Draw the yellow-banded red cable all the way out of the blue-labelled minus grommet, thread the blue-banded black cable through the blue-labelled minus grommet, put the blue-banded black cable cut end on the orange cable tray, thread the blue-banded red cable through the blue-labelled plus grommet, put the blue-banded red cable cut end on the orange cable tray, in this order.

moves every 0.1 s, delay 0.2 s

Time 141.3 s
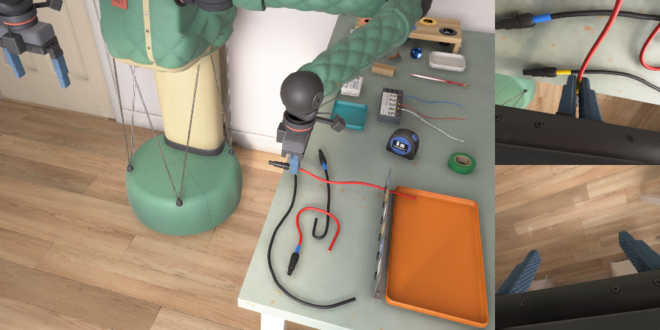C544 R385634455500600500594500466110e275594514 L522685437500600500471500404006e602623534

L480498507
L480498507
L481498507
L480498507
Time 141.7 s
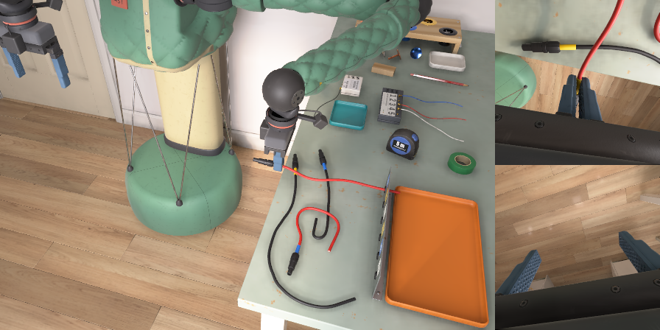C544 R385634455500600500594500466110e275594514 L514685439500600500471500404006e601623530

L481498506
L482498506
L483498506
L489498504
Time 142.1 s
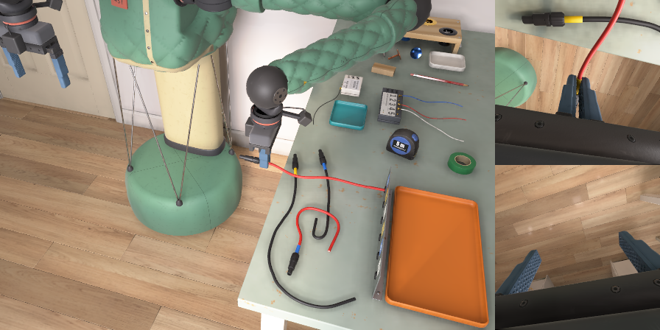C544 R385634455500600500594500466110e275594514 L506685442500600500471500404006e599624526

hold
hold
hold
L502489504499499497500
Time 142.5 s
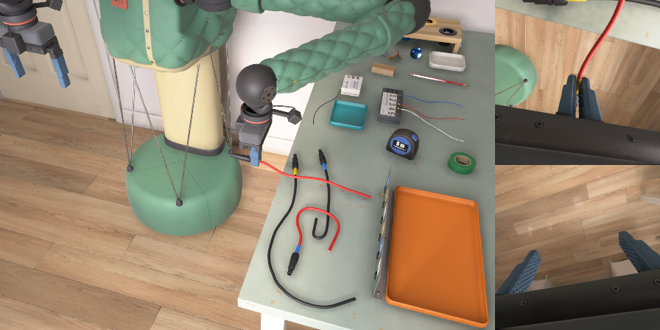C544 R385634455500600500594500466110e275594514 L502685443500600500471500404006e599625524

L504479508499498494500
L507466513498498491500
L510457518497497489500
L516453523497497489500
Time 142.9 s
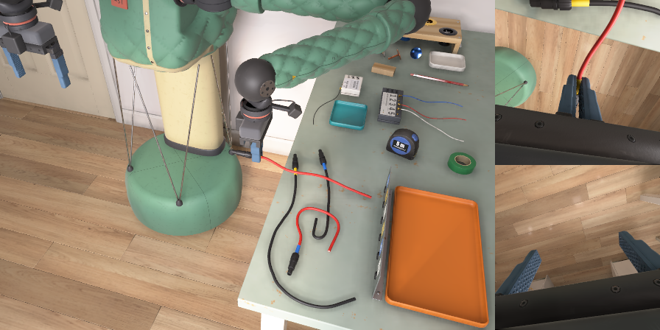C544 R385634455500600500594500466110e275594514 L503679445505600499473501404006e599624525

L521454526498498491500e506498515
L528460527e509500526
L535466526e511501537
L543477517
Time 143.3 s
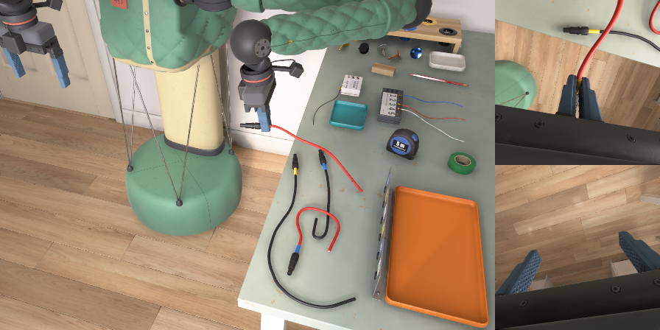C544 R385634455500600500594500466110e275594514 L511661454518598495476500403006e602623534

L548487504
L552495493
L553500487e503500523
L551502485500500500500e503502519
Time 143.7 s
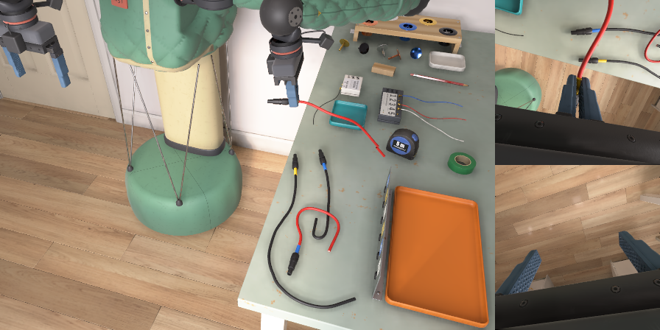C544 R385634455500600500594500466110e275594514 L533653458518598496476500403006e606622552

L551501485e502499516
L551501485500500500500e502498513
L553502485e501499509
L551502485499500500500e500501504
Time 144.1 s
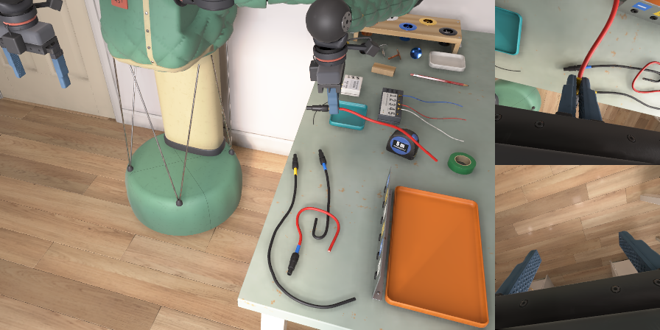C544 R385634455500600500594500466110e275594514 L553654451518598497476501403006e607622561

L551502485
L552501484499500500500
L551501485500500500500
L551501485e500502493
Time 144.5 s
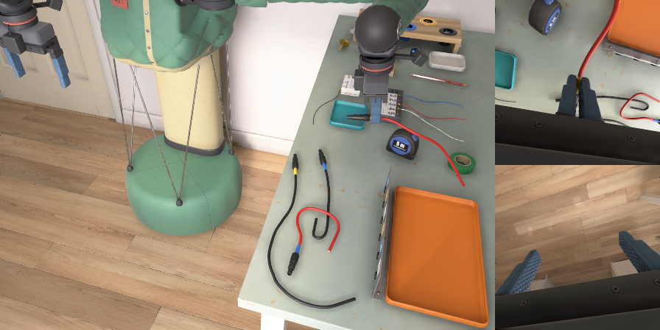C544 R385634455500600500594500466110e274594514 L575656444517599497476501403006e607622564

L552501484500500500500
L551502484
L550502485499500500500
L551502485499500500500e499503483
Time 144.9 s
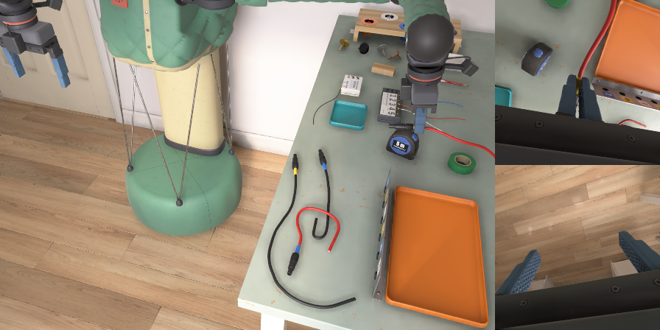C544 R385634455500600500594500466110e274594514 L598657437515599497476501403006e607622562

Re504505496 L549504486
Re504507496 L542513486500500501500e498501479
L532523489500500503500
L517529494500500504500
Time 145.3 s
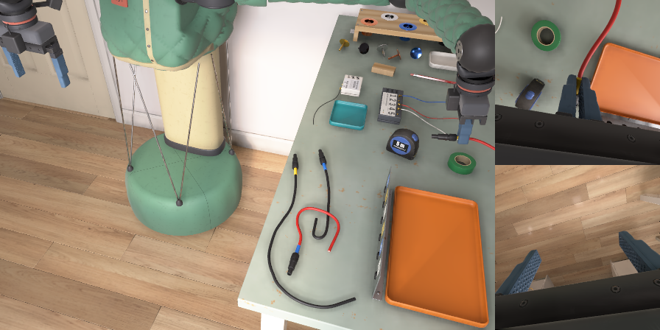C544 R385634455500600500594500466110e274595514 L619660431514599497476501403006e607623557

L502534500500500504500
L492536503501500504500
L487534504501500504500
L485533504501500505500
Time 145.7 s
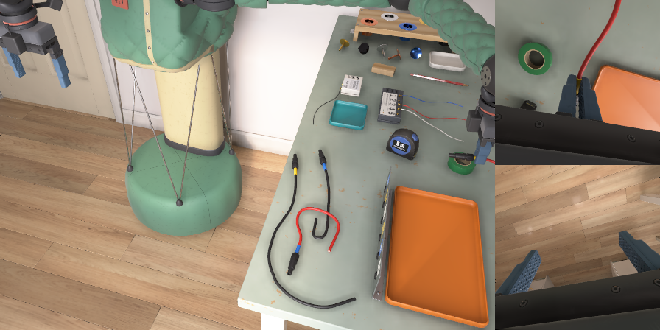C544 R385634455500600500594500466110e274595514 L625674429508600498476500403006e607622556

Re504502496 L486532504501500505500e499505494
L488526504500500504500
L490518503500500503500
L495509503
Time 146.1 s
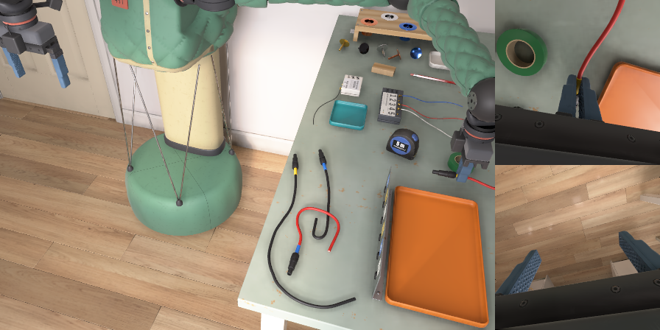C544 R385634455500600500594500466110e274595514 L619689430502600500476501403006e607623556

L498502502
hold
hold
L499497501500500500516
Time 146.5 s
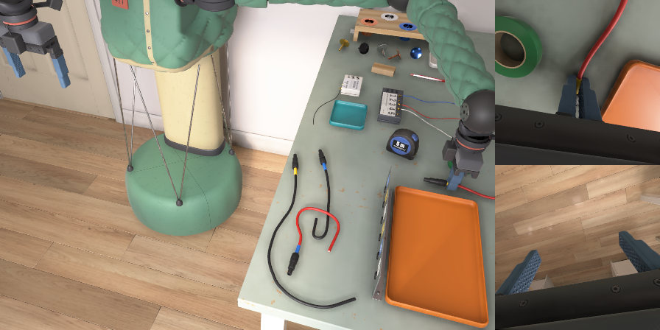C544 R385634455500600500594500466110e274595514 L618693431500600500476500403006e607623556

hold
hold
hold
L500497501
L499490501
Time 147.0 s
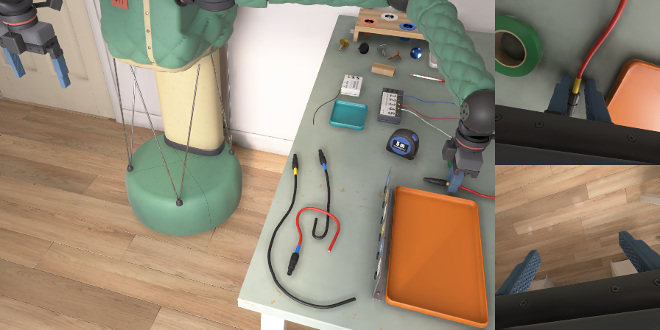C544 R385634455500600500594500466110e274595514 L618693431500600501476501403022e607623556

L497481500500502500500
L488472495500506500500
L477468490500512500503
L465471484500518500500
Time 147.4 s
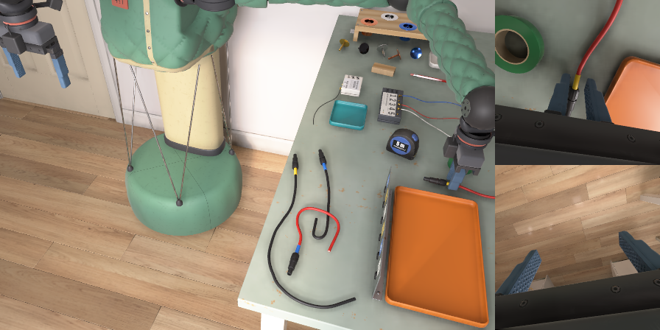C544 R385634455500600500594500466110e274595514 L617688430500600501474501403022e607623556

L459477480500521500505
L455479478500523500500e495504469
L455480479500523500500e494505469
L456480480500523500500e493503467
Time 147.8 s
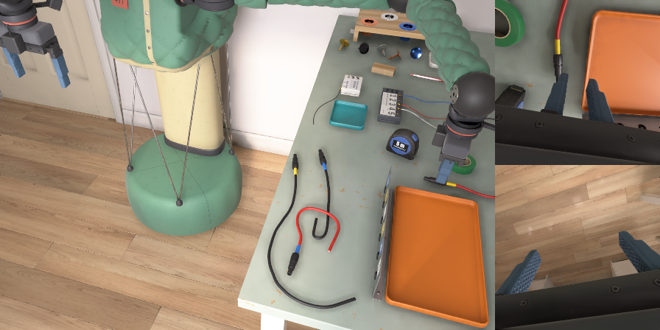C544 R385634455500600500594500466110e274595514 L599676421500600501446501416027e605623548

L456482480500523500504e492502467
L453486478500523500500
L453492478500523500500
L453496478500523500500
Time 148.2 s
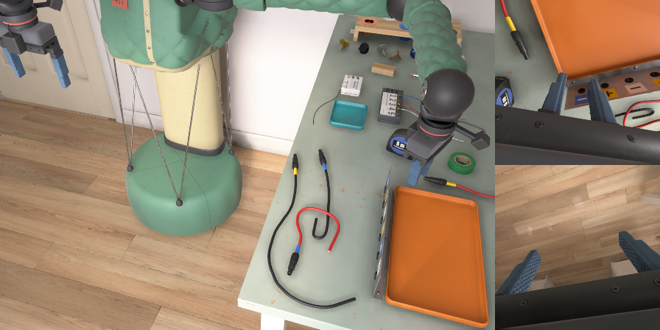C544 R385634455500600500594500466110e274595514 L583670413501600500423501436031e603624537

L454499479500522501500
L453504478500523501500
L454509478499523500503
L454513478499523500500
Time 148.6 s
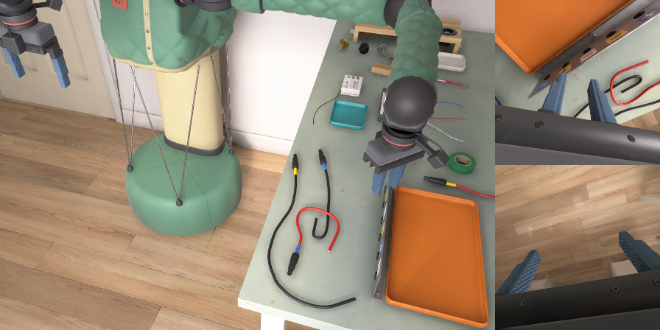C544 R385634455500600500594500466110e274594514 L563669404500600501406500465031e598625523

L455515479500523500504
L456516479500523500500
L456516480499523500500e481504463
L459515481499521500500e480502464
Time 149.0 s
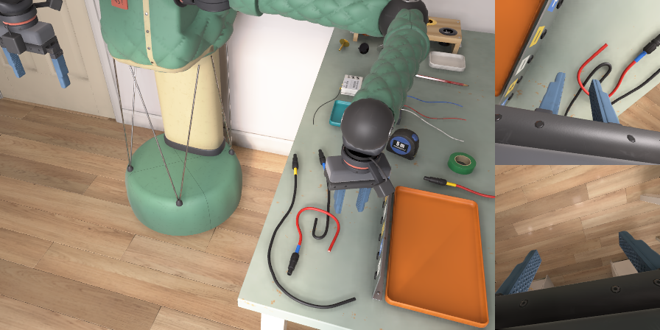C544 R385634455500600500594500466110e274594514 L544676394501600501400501499035e592627509

L462513483500519500500
L470510487500515500500
L480507492500510500500
L491502497499505500500
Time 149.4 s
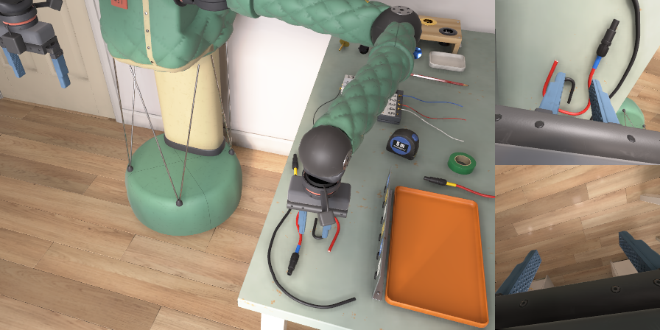C544 R385634455500600500594500466110e274594514 L527683386501600500404501529035e585627498

R500498502
hold
hold
L499506501500500500488
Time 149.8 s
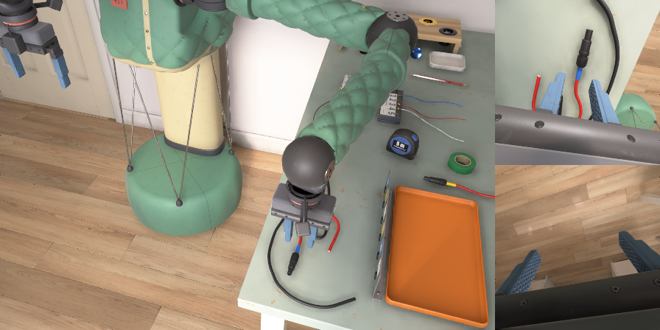C544 R385634455500600500594500466110e274594514 L524685384501600500406501535035e584628496

L499515501500500500485
L500518501
L500515501
L499507501
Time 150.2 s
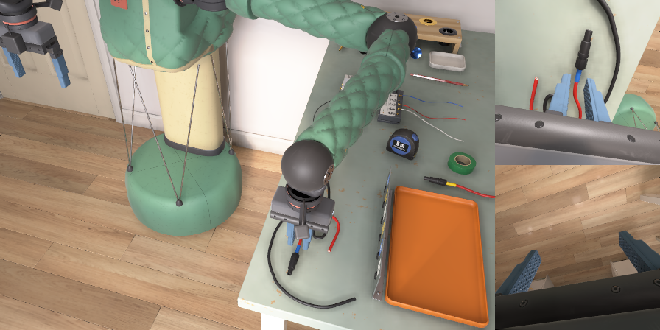C544 R385634455500600500594500466110e275594514 L523689384501600500406501535020e583629496

hold
hold
L500498501500500500480
hold
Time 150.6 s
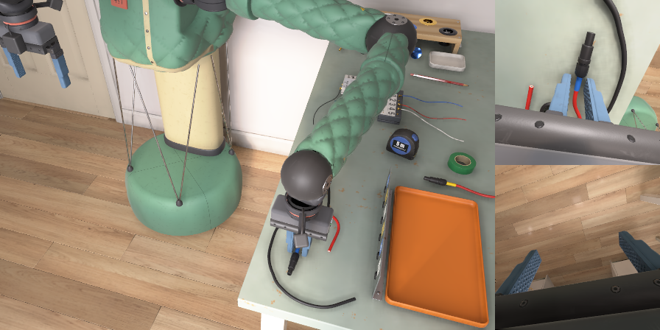C544 R385634455500600500594500466110e275594514 L523693384501600500406501535020e583629496

hold
hold
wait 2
L499490502
L499480502
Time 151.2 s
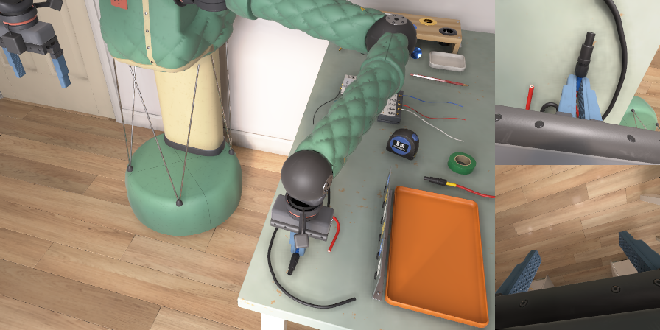C544 R385634455500600500594500466110e275594514 L523693384501600500406501535006e583629496

L500468501
L500462501500502500500
L499466502500510500500
L498476502500520500500
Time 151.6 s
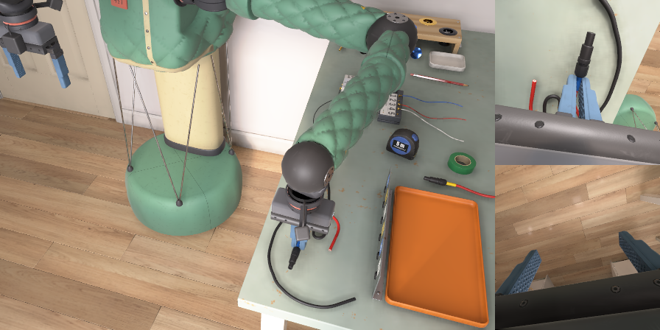C544 R385634455500600500594500466110e274594514 L524683384501600500406501535006e584628496

L498484502500527500500e496497493
L499490502501530500500e496497493
L499493503500532500500
L499495503500532500500
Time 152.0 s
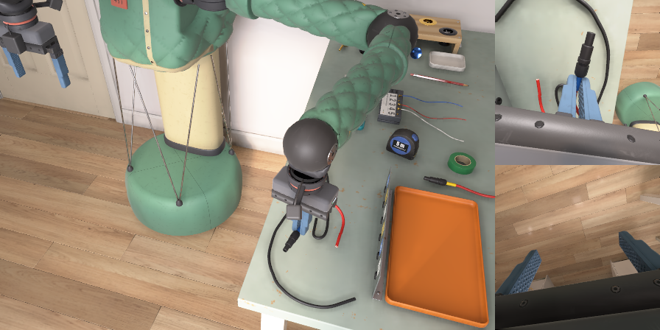C544 R385634455500600500594500466110e275594514 L523675385500600500422500562006e583626496

L499496503500532500500
L498498502500532500500
L498502502499532500500
L499504503499532500500
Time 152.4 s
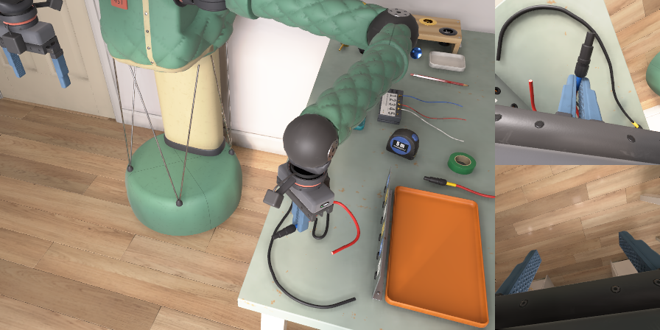C544 R385634455500600500594500466110e275594514 L523674385500600500459500591006e584626496

L499506503500532500500
L499508502500531500500e497500494
L499513502500526500500
L499517502499519500500
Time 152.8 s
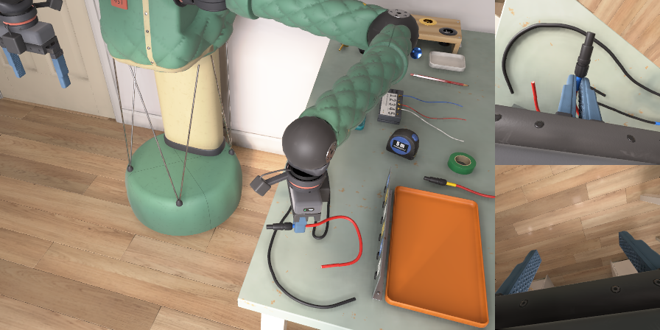C544 R385634455500600500594500466110e275594514 L522677386500600500505500600006e584627497

L499522502499510500500
L500523502
L500520502
L499516502500500500500
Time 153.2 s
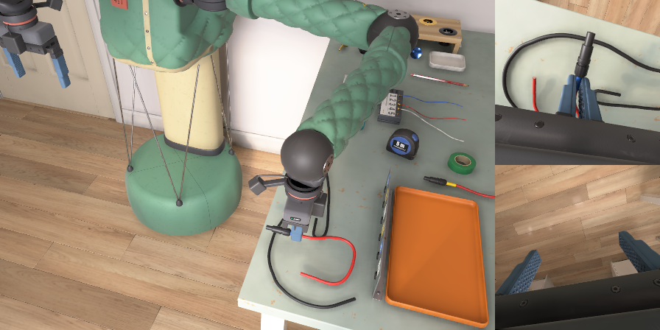C544 R385634455500600500594500466110e275594514 L522685386499600499529501596006e584628497

L499508501
hold
L500498501
hold
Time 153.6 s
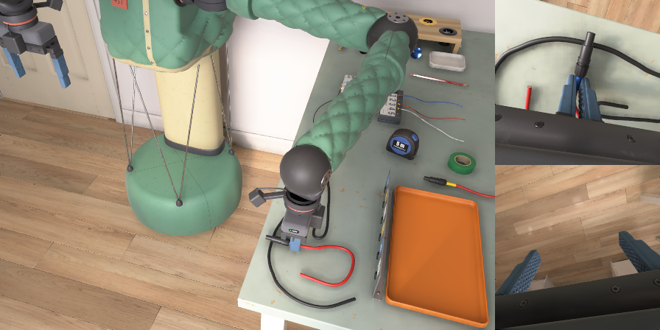C544 R385634455500600500594500466110e274594514 L522692386499600500529501596006e584629497

L499498501500500499516
hold
L499498501500500500500
hold
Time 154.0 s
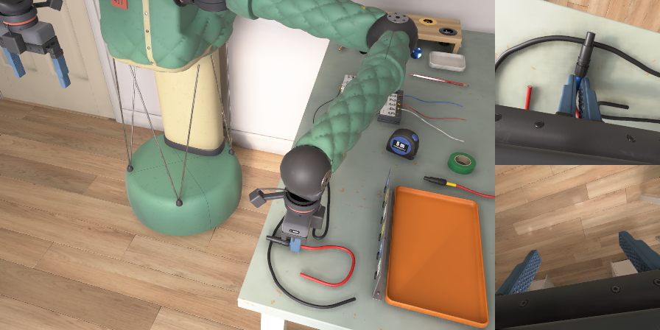C544 R385634455500600500594500466110e275594514 L522692386500600500529500596010e584629497

L500496502
L500489502
L500482504500502500500
L504476514500508500500
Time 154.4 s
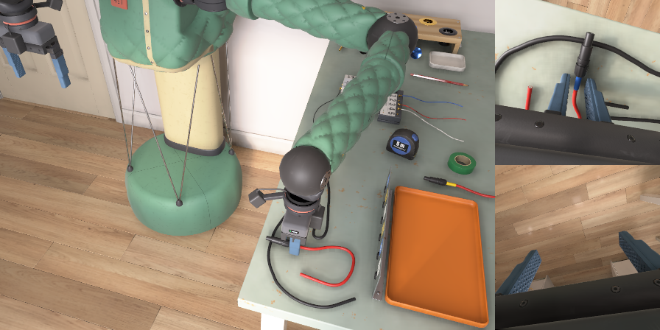C544 R385634455500600500594500466110e275594514 L522690386500600500529500596022e584629497

L509476526500515500505
L514481538500521500500
L516489545500525500508
L517493549500528500500
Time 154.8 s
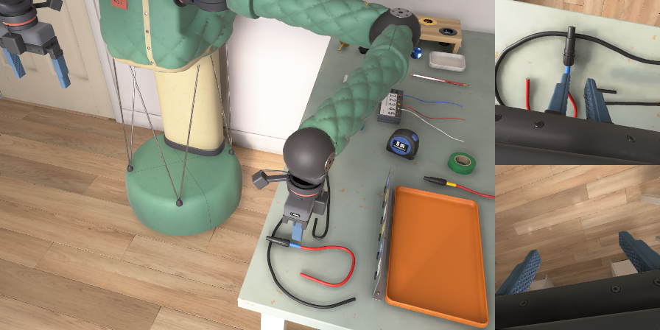C544 R385634455500600500594500466110e275594514 L526682396500600500547500588027e590627506

L517494548500528500503
L517495548500528500500
L517497548501528500500
L517501549501528500500e514498541
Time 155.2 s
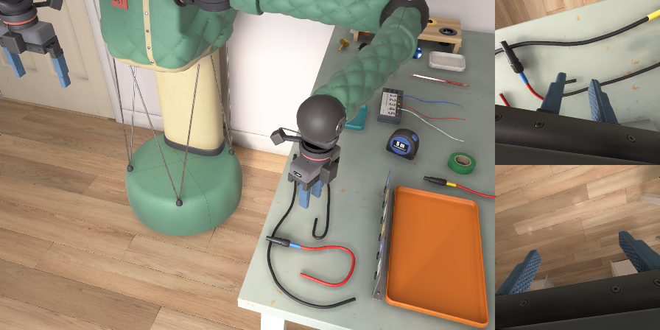C544 R385634455500600500594500466110e274594514 L533680416500600499578501562033e599624525

L517506548501527500503e512500541
L516508546500526500500e510500540
L514507540500524500500
L510505530500518500500
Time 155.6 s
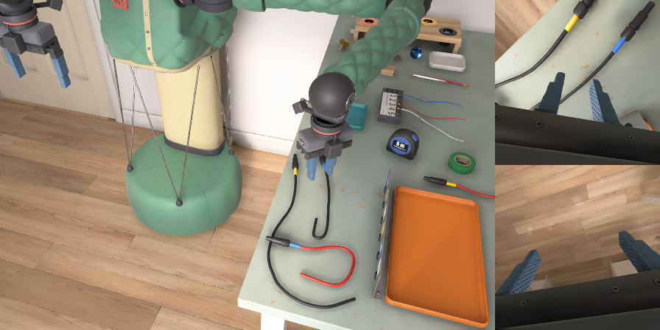C544 R385634455500600500594500466110e275595514 L541683436500600499596500526036e605623545

L507503521501511500500
L503501511501506500500
hold
hold
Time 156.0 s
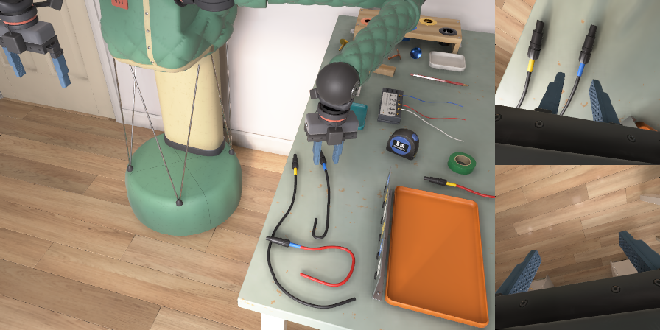C544 R385634455500600500594500466110e275595514 L544685445500600500600500508036e606622555

hold
L500506501500500500487
L500514501500500500484
L499517501
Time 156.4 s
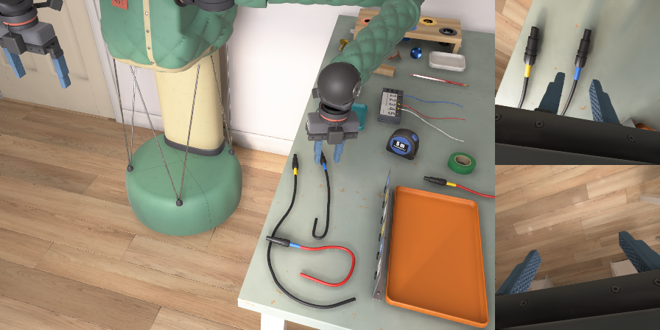C544 R385634455500600500594500466110e275595514 L545685445500600500600500507036e606622555

L499515501
L500508501
hold
hold
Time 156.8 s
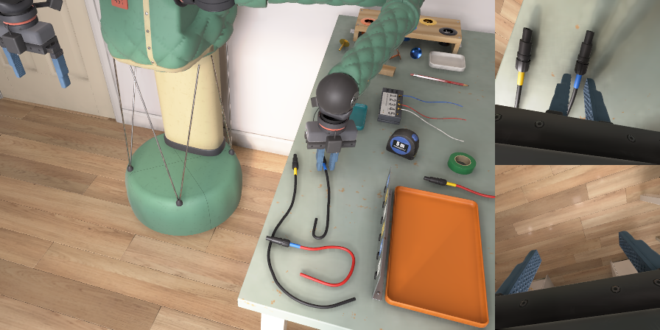C544 R385634455500600500594500466110e275595514 L545693445500600501600500507020e606621554

L499498501499500500480
hold
hold
hold
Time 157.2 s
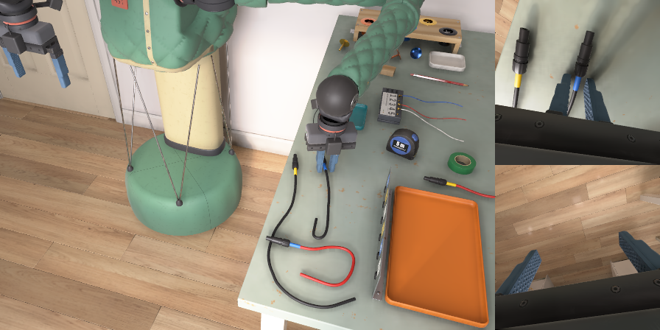C544 R385634455500600500594500466110e275595514 L545693445500600500600500507020e606621554

hold
hold
hold
hold
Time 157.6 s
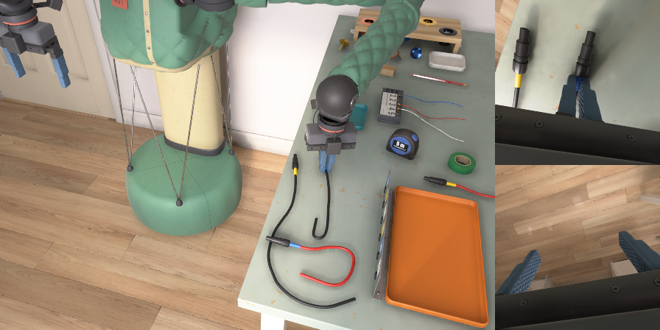C544 R385634455500600500594500466110e275595514 L545693445500600500600500507006e606621554

R507503502502504499497 L500490501e499505494
R517507503506508497490 L498481501500499500500
R529513503509513495500 L492476501500494500500
R537518503512517494492e525515478 L485477501500487500500
R543522503514520492500 L476484501500480500500
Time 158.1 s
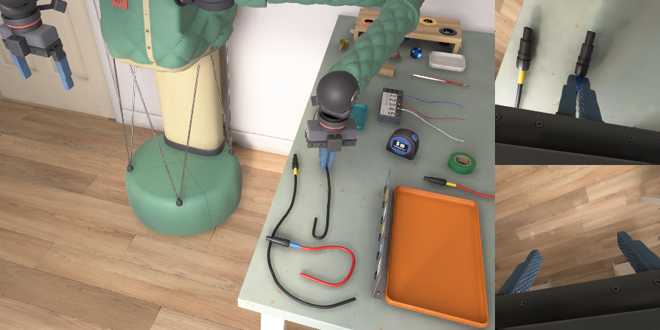C544 R390636455503600506591500458100e279597510 L544688445500600500600500508006e606622555

R546522503514521490492 L469493502500476500500
R546522502512521489500 L467498502500474500500
R547521502512521488493 L467498501500473500500
R548520502511521487500e517533486 L467499500500474500500
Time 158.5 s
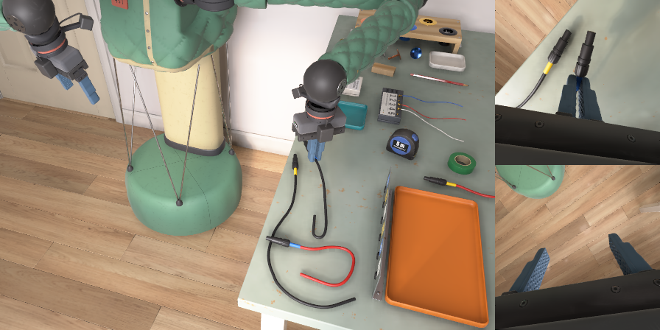C544 R412647455522595523572500431084e288607501 L532684445500600500590500543006e605623548

R549521501510522486492 L466499500500474501500
R549521500508522485500 L467499499500473501500
R548521500507522484492 L467500498500473500500
R548520499506521483500 L466500498500473500500
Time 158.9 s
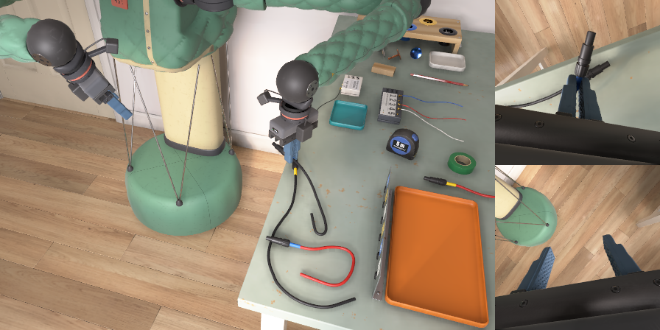C544 R430655455544586527551501414069e293621497 L520684445500600500571501570006e603623538

R548519497505521483492 L467499498500474500500
R548519497503522482500e510535497 L473499499500479500500
R547519497502522482493 L480499499500485500500
R547519496500522482500 L489498500500491500500
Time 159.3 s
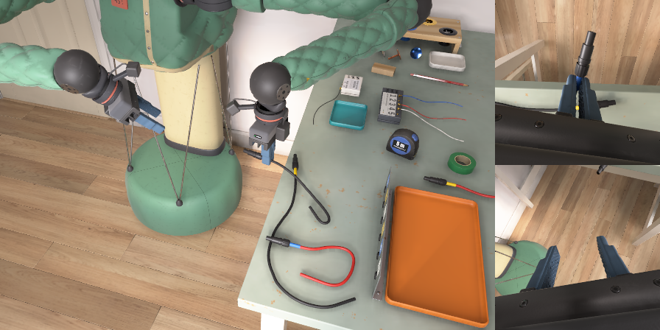C544 R451665453569570516522501402053e297636495 L506684443500600500539500592006e599625527

R545519495499522483493 L496498501
R537515496498518485500
R530512498498515488500e519514494
R525510499498513490497e517537499
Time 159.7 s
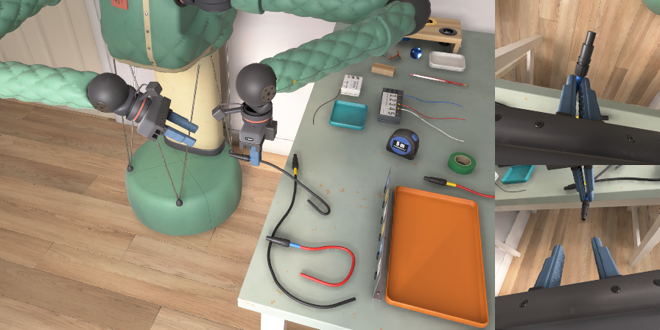C544 R472674451587549490488501401039e304642493 L502685443500600500529500596006e599625524

R522508500497510491500
R516506499497508493500
R508502499498505496500 L499498501
hold
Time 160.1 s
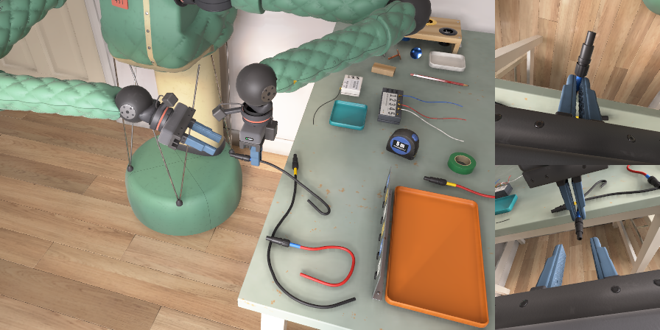C544 R481678450589539477474500403036e310660494 L502685443500600500529500596006e598625524

R500497501500501499500
hold
hold
hold
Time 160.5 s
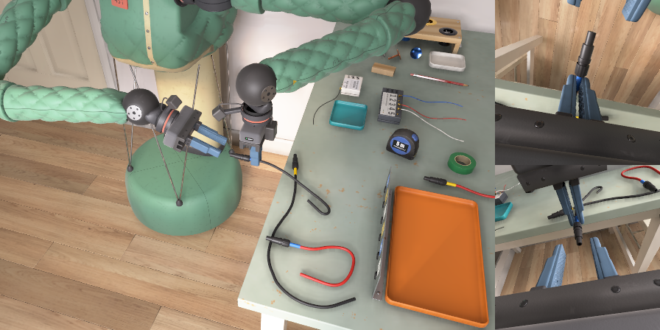C544 R482678449589536473471501404036e311664495 L502685443500600500529500596006e598625524

R500499502
R503500501
R509501499e511497495
R515503497499500500497e517498493 L500498501
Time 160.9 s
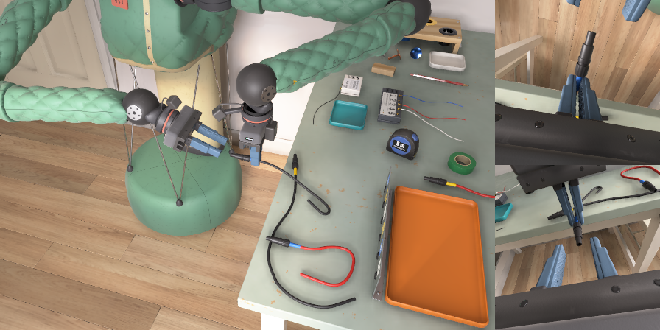C544 R483679449589536473471501404036e311665495 L502685443500600500529500596006e598625524

R519505496
R521506495500500500500
R521505495
R517505496
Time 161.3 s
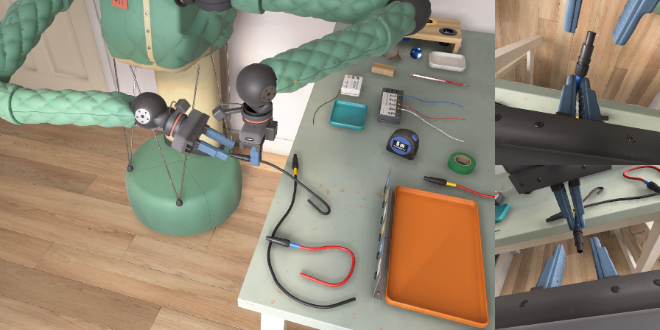C544 R490681447589536473471500404033e319666492 L502685443500600500529500596006e598625524

R513504497
R508502499
R504499501
hold
